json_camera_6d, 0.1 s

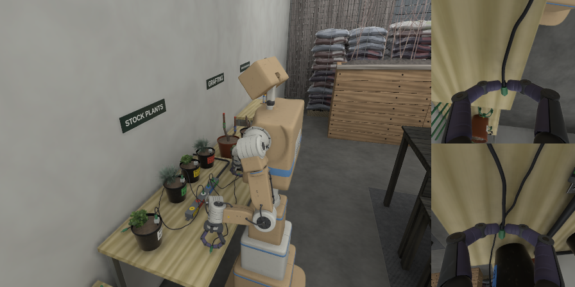R 157 231 1734, 4 74 67, -91 -25 33, 7, tips 0 -14 130, 0 10 131. L -19 501 1167, -7 97 23, 97 13 -23, 7, tips 0 13 129, 0 -10 130. Base. Camera 983, -5 -91 -42
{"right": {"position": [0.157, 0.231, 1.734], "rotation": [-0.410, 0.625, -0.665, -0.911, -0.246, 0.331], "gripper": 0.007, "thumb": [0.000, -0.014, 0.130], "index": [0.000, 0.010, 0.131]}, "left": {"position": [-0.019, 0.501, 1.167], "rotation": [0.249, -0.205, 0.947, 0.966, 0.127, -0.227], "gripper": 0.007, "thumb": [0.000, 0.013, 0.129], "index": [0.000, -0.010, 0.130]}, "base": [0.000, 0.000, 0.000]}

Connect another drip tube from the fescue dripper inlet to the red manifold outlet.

{"right": {"position": [0.115, 0.208, 1.746], "rotation": [-0.505, 0.501, -0.703, -0.859, -0.375, 0.350], "gripper": 0.000, "thumb": [0.000, -0.004, 0.124], "index": [0.000, -0.006, 0.120]}, "left": {"position": [-0.020, 0.479, 1.219], "rotation": [0.173, -0.380, 0.909, 0.981, 0.149, -0.124], "gripper": 0.000, "thumb": [0.000, 0.007, 0.126], "index": [0.000, 0.001, 0.124]}, "base": [0.000, 0.000, 0.000]}
